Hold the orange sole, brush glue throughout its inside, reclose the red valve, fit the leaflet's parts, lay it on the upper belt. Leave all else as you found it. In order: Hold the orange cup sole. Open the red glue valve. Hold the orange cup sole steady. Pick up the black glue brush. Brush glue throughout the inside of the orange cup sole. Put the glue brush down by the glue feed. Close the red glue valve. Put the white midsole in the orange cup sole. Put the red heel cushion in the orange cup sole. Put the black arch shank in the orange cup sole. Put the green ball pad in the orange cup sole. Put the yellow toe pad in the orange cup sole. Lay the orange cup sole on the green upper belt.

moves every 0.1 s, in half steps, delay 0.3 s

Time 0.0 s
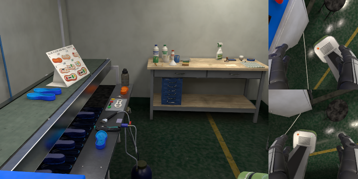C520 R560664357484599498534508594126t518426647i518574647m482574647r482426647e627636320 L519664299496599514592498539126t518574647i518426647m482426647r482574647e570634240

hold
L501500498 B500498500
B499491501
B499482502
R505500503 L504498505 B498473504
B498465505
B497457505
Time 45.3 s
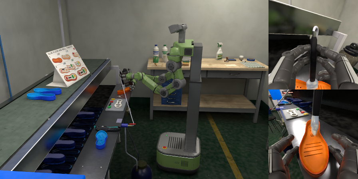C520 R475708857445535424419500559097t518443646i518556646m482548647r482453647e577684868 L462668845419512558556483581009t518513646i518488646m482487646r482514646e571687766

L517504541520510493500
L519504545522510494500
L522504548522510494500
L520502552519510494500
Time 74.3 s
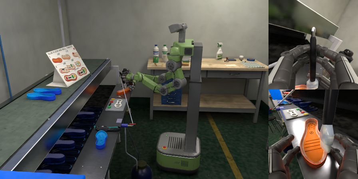C520 R475708856445535424419500559103t518443646i518562647m482545647r482455647e577683868 L462671852420507560554463576009t518512645i518486646m482486646r482513645e571682767

L493494492496498503500
L505498516504502497500
L515500526508506498500
L518498521508506498500
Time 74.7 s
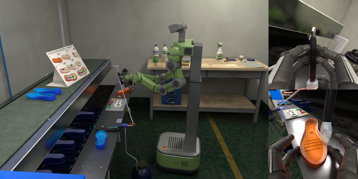C520 R475708857445535424419500559103t518443646i518562647m482545647r482455647e577683868 L458672849418508556552470580009t518512645i518487646m482486646r482513645e569682768

L499496502500500500500
L482492483491496504500
L484490471490496506500
L498486467493498505500
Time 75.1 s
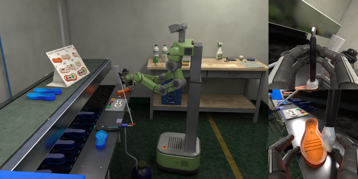C520 R475708857445535424419500559103t518443646i518562647m482545647r482456647e577683868 L460672853419508559553464577009t518512645i518486646m482486646r482513645e570682768

L509472475
L510460485
L506470494
hold
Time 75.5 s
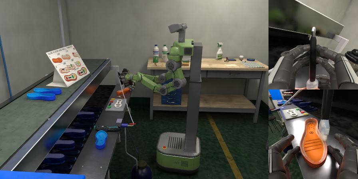C520 R474708857445534424419500559103t518443646i518562647m482545647r482456647e577683868 L458670847418509556552471580009t518512645i518487645m482486646r482513645e570682767

L501498498
hold
hold
L491498475493504505500
L479498450489508508500
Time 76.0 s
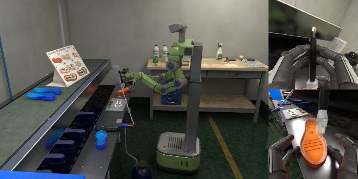C520 R475708857445535424419500559103t518443646i518562647m482545647r482456647e577683868 L459666846418509556552471581009t518512645i518487645m482486646r482513645e571681767

L475506437488510509500
L479514443490508510500
L480522469493506508500
L481522497496502503500
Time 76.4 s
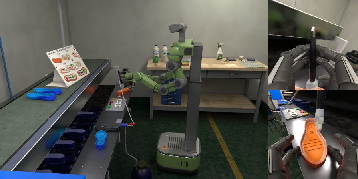C520 R475708857445534424419500559103t518443646i518562647m482545647r482456647e577683868 L457666842419509558555476580009t518512645i518487645m482486646r482513645e571681765

L478516499493502505500
L478504486489504508500
L484498471486508508500
Rm500498500 L493496467486510508500
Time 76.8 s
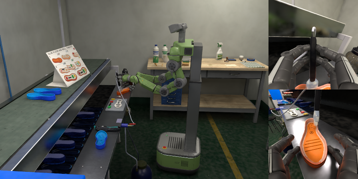C520 R475708857445535424419500559103t518443646i518562647m482545647r482456647e577683868 L453670835421508561559483579009t518512645i518487645m482486646r482513645e569683763

L508494468491510504500
Rm500497500r500502500 L517498473494510499500
L505498491498504499500
L489498512502496501500
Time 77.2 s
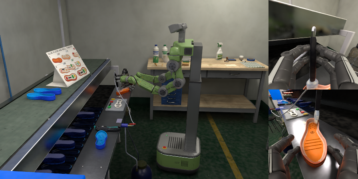C520 R475708857445535424419500559103t518443646i518562647m482545647r482456647e577683868 L449670831424509564564493577009t518512645i518487645m482486646r482513645e567684763

L485498528506490501500
L494500531508490498500
Rm500498500 L511500531513490493500
Rr500503500 L521498525515492492500
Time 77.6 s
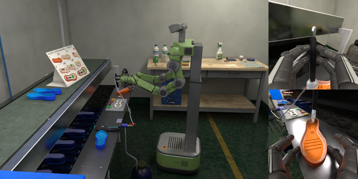C520 R475708857445535424419500559103t518443646i518562647m482545647r482456647e577683868 L450670829425510566566494575009t518512645i518487645m482486646r482513645e566684762

L513498509506496497500
L495498493496502503500
L483498482489506508500
L484496475488510509500
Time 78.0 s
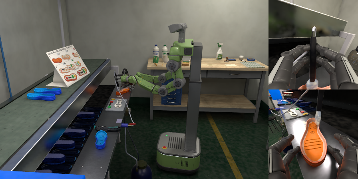C520 R475708857445535424419500559103t518443646i518562647m482544647r482456647e577683868 L450670835421508561560486579009t518512645i518487645m482486646r482513645e567683764

L496498470490510506500
L510496469493510501500
L522498485496508498500
L525496500
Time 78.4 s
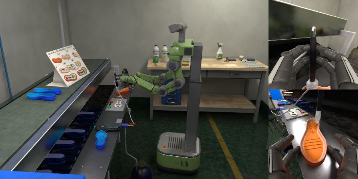C520 R474708857445535424419500559103t518443646i518562647m482544647r482457647e577683868 L448670832423509564563492577009t518512645i518487645m482486646r482513645e565683764

L518498505498502499500
hold
L502498501
hold
